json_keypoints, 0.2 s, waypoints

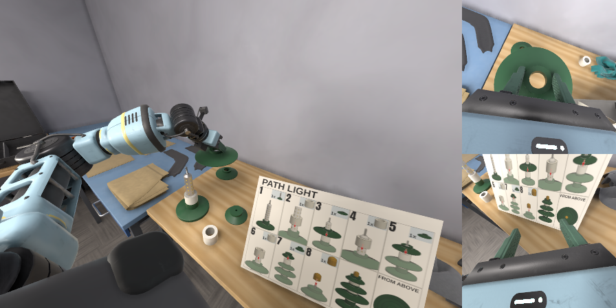R 410 -139 976, 50 67 -55, 80 -60 0, 80. L 539 483 1088, 69 15 -71, 22 -98 1, 55. Base. Head 43 29. Camera 170 62 1362, 64 60 -48, 68 -73 0
{"right": {"points": [349.8, -218.8, 1041.8, 370.0, -108.8, 975.8, 449.9, -168.8, 975.8]}, "left": {"points": [455.8, 465.3, 1173.3, 546.8, 446.6, 1088.7, 530.6, 519.9, 1088.3]}, "base": [0.0, 0.0, 0.000], "head": [0.749, 0.500]}

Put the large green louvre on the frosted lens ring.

{"right": {"points": [349.6, -218.9, 1041.9, 370.0, -108.9, 975.8, 449.8, -168.9, 975.9]}, "left": {"points": [428.5, 476.6, 1177.3, 519.3, 463.3, 1092.7, 502.6, 530.3, 1092.3]}, "base": [0.0, 0.1, 0.000]}
